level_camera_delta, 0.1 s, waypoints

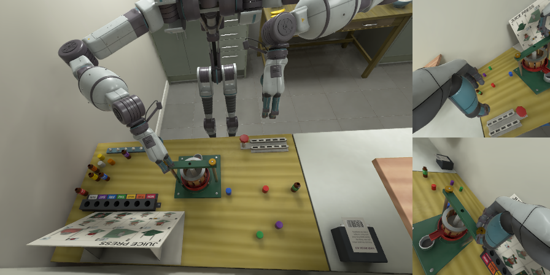R -248 661 341, 1 100 1, 45 0 -89, 17, tips 20 39 152, 33 76 154, 9 77 154. L 162 548 494, 0 100 -1, 3 1 100, 59, tips 21 -18 153, 34 -98 155, 9 -98 155. Base. Camera 899, -10 82 56, 99 13 0

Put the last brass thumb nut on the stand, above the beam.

R500502500499573501486t501523492i498491497m499487494 L500500500500501500501t500500500i500500500m500501500 B500500500
